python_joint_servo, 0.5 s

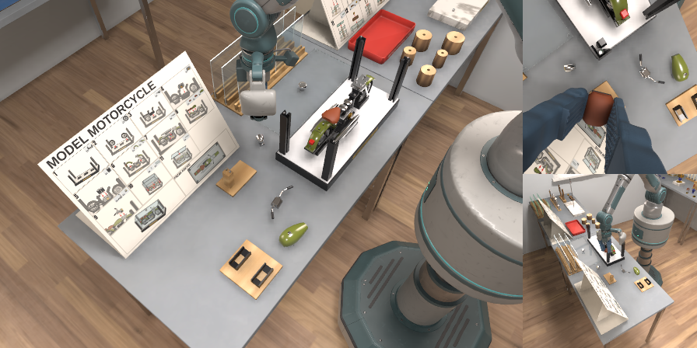R joints -16 39 100 8 44 -28, 555 177 980, -7 8 -99, -62 77 11, 26. Torso joints 267. Base. Camera 137 673 1706, 36 -42 -83, -78 -62 -2
arm.servo_j([-0.286, 0.679, 1.743, 0.136, 0.770, -0.493])
arm.gripper.move(0.026)
torso.move(0.267)
base.move(0.000, 0.000, 0.000)

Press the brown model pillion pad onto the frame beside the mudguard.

arm.servo_j([-0.287, 0.679, 1.742, 0.134, 0.770, -0.490])
arm.gripper.move(0.015)
base.move(0.005, -0.026, 0.000)
